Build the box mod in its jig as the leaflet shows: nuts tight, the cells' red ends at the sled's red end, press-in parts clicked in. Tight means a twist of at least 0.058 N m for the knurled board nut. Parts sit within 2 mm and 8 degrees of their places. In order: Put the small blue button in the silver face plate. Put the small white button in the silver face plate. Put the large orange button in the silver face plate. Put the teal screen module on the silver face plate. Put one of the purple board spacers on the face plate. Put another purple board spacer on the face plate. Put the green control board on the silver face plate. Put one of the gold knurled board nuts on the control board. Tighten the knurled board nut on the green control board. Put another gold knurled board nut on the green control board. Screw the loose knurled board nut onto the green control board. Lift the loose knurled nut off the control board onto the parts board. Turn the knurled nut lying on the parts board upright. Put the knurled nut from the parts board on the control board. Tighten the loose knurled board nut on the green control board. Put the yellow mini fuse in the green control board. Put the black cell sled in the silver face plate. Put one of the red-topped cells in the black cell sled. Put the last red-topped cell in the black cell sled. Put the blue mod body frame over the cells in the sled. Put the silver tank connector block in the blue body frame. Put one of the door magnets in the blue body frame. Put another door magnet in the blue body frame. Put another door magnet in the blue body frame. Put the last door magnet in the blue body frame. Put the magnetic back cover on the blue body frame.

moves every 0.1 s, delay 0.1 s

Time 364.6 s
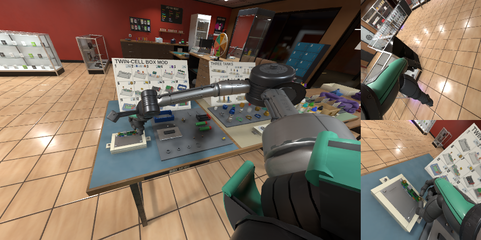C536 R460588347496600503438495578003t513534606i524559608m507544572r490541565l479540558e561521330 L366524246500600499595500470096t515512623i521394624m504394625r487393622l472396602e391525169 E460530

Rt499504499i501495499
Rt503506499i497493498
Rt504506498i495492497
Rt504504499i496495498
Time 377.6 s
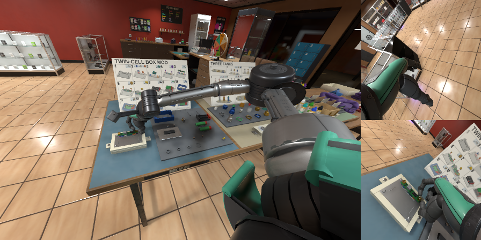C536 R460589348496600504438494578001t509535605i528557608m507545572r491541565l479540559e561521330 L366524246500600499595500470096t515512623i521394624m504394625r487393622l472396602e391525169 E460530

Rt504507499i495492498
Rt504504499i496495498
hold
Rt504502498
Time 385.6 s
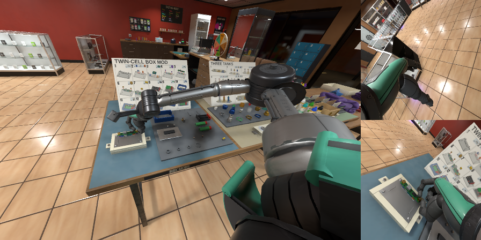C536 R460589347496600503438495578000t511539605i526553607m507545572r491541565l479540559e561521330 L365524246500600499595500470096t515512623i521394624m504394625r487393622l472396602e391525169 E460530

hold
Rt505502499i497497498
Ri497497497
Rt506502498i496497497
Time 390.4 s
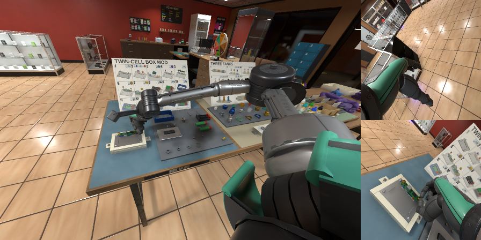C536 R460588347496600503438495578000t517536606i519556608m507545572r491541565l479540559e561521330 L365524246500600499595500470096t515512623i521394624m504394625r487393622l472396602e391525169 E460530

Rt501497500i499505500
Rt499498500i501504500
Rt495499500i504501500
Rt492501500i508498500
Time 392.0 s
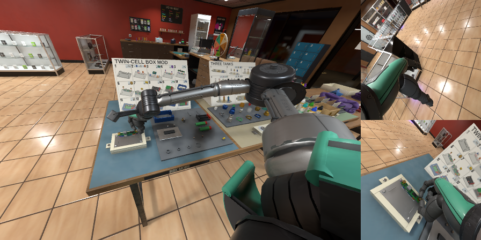C536 R460588347496600503438494578000t514537606i521555609m507545572r491541565l479540559e561521330 L365524246500600499595500470096t515512623i521394624m504394625r487393622l472396602e391525169 E460530

hold
hold
Rt502499499i500502500
Rt502497499i500505500
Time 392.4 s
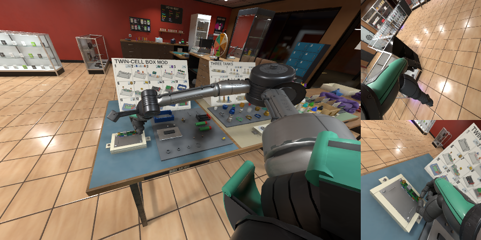C536 R460588347496600503438495578000t517536606i519556608m507545572r491541565l479540559e561521330 L366524246500600499595500470096t515512623i521394624m504394625r487393622l472396602e391525169 E460530

Rt501497500
Rt497498500i503502500
Rt492500500i506499500
Rt490501500i508497500
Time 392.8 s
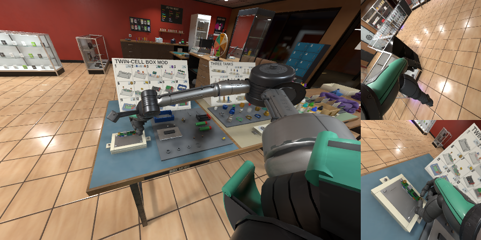C536 R460589347496600503438495578004t517534605i520560608m507545572r491541565l479540559e561521330 L365524246500600499595500470096t515512623i521394624m504394625r487393622l472396602e391525169 E460530

Rt493502500i506496499
Rt498503500i502495499
Rt502505499i497494498
Rt505507499i495492498
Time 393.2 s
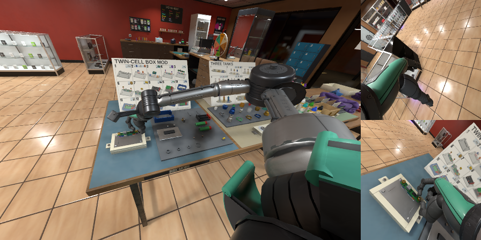C536 R460589348496600504438495578000t509536605i528557608m507545572r491541565l479540559e561521330 L366524246500600499595500470096t515512623i521394624m504394625r487393622l472396602e391525169 E460530

Rt505505499
Ri497496499
Rt504502499
Rt505502498i497497497
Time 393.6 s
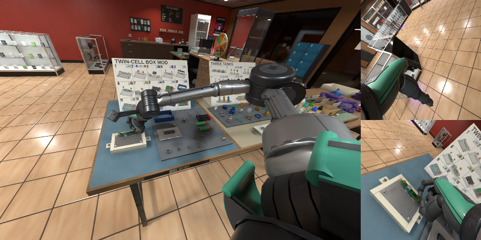C536 R460588347496600504438494578000t511539606i525554608m507545572r491541565l479540559e561521330 L366524246500600499595500470096t515512623i521394624m504394625r487393622l472396602e391525169 E460530

Rt506502498i497496497
Rt506503498i497497497
Rt506503498i497496498
Rt506504498
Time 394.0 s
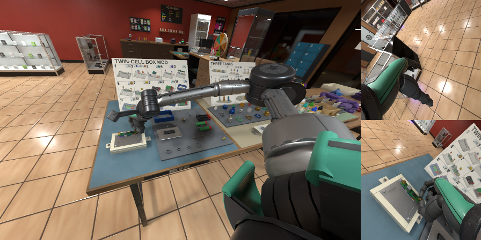C536 R460588347496600503438495578000t514537606i520555608m507545572r491541565l479540559e561521330 L366524246500600499595500470096t515512623i521394624m504394625r487393622l472396602e391525169 E460530

hold
Rt502499500i500501500
Rt502498499i499504499
Rt502497500i500505500
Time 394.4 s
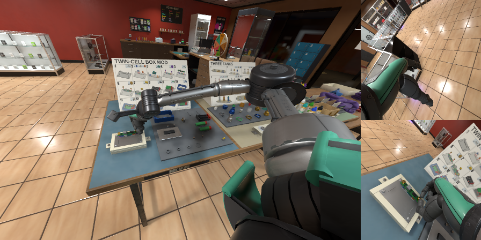C536 R460588347495600503438494578000t517536606i519556608m507545572r491541565l479540559e561521330 L365524246500600499595500470096t515512623i521394624m504394625r487393622l472396602e391525169 E460530

Rt499497500i502503500
Rt494499500i505500500
Rt491501500i508498500
Rt491502500i507497500
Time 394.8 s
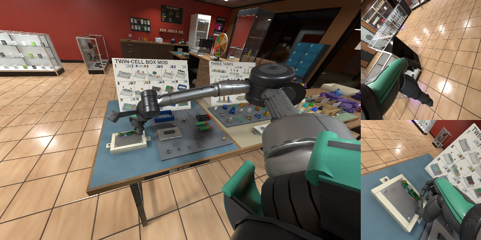C536 R460589347496600503438495578004t517534605i521560608m507545572r491541565l479540559e561521330 L366524246500600499595500470096t515512623i521394624m504394625r487393622l472396602e391525169 E460530

Rt496503500i504496500
Rt501505500i499494499
Rt504506499i496492498
Rt505505499i495493498
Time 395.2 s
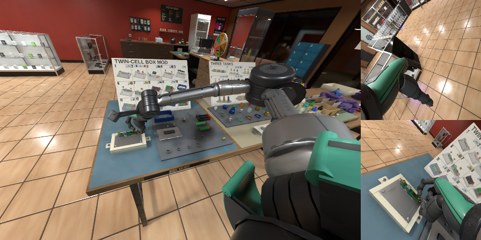C536 R460589347496600503438495578000t510538605i527555608m507545572r491541565l479540559e561521330 L365524246500600499595500470096t515512623i521394624m504394625r487393622l472396602e391525169 E460530

hold
Rt504502499i497497498
Rt505502498
Ri497497497
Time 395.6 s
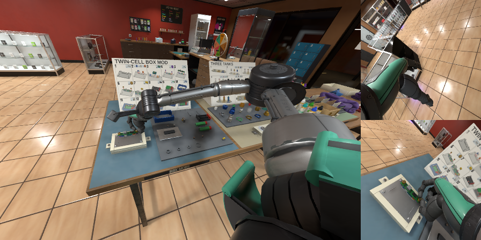C536 R460588347496600504438494578000t511539606i524554608m507545572r491541565l479540559e561521330 L366524246500600499595500470096t515512623i521394624m504394625r487393622l472396602e391525169 E460530

Rt506502498
Rt506503498i497497498
Rt506503498
Rt506504498
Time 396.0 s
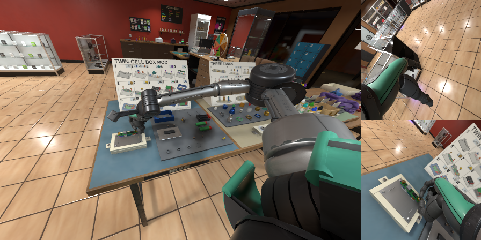C536 R460588347496600504438494578000t514537606i521555608m507545572r491541565l479540559e561521330 L366524246500600499595500470096t515512623i521394624m504394625r487393622l472396602e391525169 E460530

Rt503499500i499500500
Rt502498500i499502500
Rt502497500i499505500
Rt500497499i500504499
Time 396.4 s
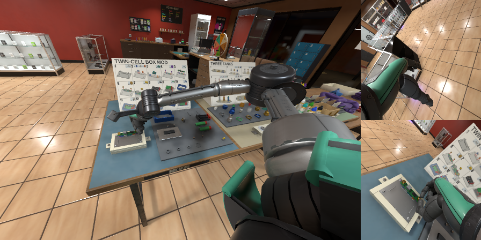C536 R460588347495600503438494578000t518535606i518557608m507545572r491541565l479540559e561521330 L365524246500600499595500470096t515512623i521394624m504394625r487393622l472396602e391525169 E460530

Rt496499500i504502500
Rt492500500i507499500
Rt491502500i508497500
Rt494502500i505496500
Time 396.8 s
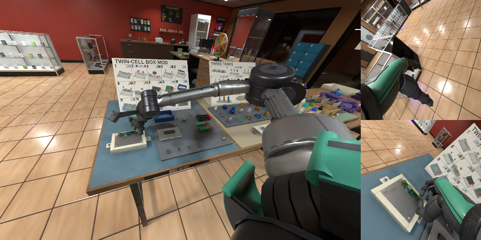C536 R460589347496600503438495578003t513534605i524559608m507545572r491541565l479540559e561521330 L366524246500600499595500470096t515512623i521394624m504394625r487393622l472396602e391525169 E460530

Rt499504499i501495499
Rt503506499i497493498
Rt505506499i496492498
hold
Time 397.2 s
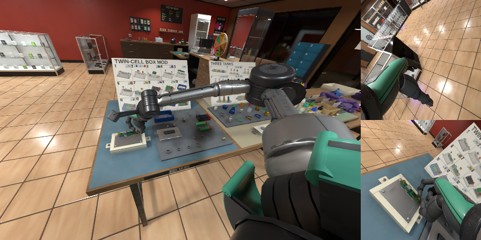C536 R460589347496600503438495578000t510538605i526554607m507545572r491541565l479540559e561521330 L365524246500600499595500470096t515512623i521394624m504394625r487393622l472396602e391525169 E460530

Rt504502499i497496498
Rt505502499
Ri496497497
Rt506502498
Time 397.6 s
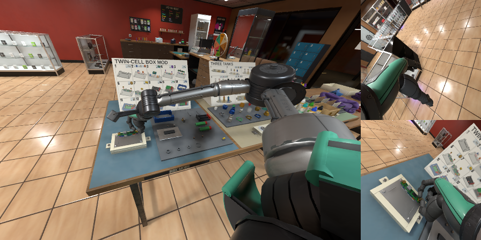C536 R460588347495600504438494578000t511538606i524554608m507545572r491541565l479540559e561521330 L365524246500600499595500470096t515512623i521394624m504394625r487393622l472396602e391525169 E460530

Rt506503498i496497498
Rt506503498
Rt506504498
hold
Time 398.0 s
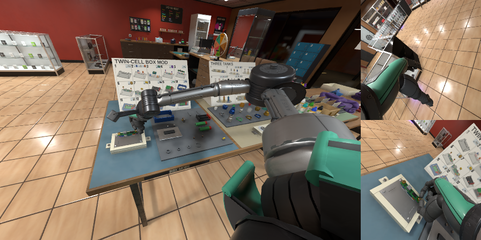C536 R460588347496600503438494578000t515536606i520555608m507545572r491541565l479540559e561521330 L366524246500600499595500470096t515512623i521394624m504394625r487393622l472396602e391525169 E460530

Rt503499500i500501500
Rt502498499i499504499
Rt501497500i499505500
Rt498498500i502503500
